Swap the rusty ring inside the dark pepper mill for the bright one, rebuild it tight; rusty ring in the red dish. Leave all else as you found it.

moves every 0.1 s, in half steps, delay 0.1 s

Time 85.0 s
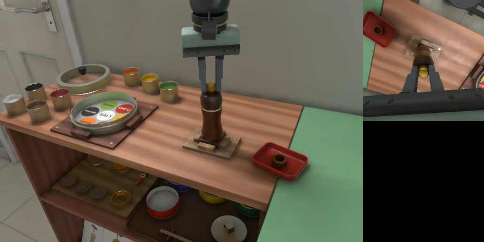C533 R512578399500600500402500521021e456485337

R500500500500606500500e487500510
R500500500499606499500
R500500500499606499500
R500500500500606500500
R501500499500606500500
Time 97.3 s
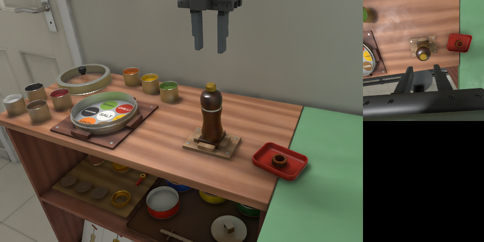C533 R512556399500600500586500448040e438484349

hold
hold
hold
hold
hold
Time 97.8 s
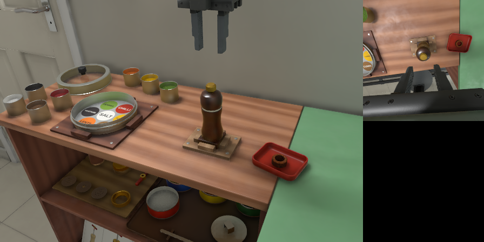C533 R512556399500600500586500448040e438484349

done
